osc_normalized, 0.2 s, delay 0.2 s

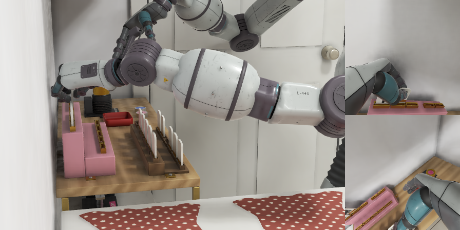R 676 -154 261, 20 73 -65, 70 -57 -43, 119, tips 21 -14 152, 30 130 154, 6 130 155. L 855 172 196, 23 -78 -59, -97 -17 -15, 0, tips 22 -47 153, 29 -68 155, 6 -68 155. Base. Camera 791 1537 482, -13 -96 -25, -99 14 -1

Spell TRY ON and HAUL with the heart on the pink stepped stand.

[0.000, 0.000, 0.000, 0.000, 0.000, 0.000, -1.00, 0.000, 0.000, 0.000, 0.000, 0.000, 0.000, 0.000, 0.000, 0.000, -0.003, 0.000, -0.018, 0.016, -0.022, -0.043, 1.00, 0.000, 0.000, 0.000, 0.000, 0.000, 0.000, 0.000, 0.000, 0.000, 0.000, 0.000, 0.000]
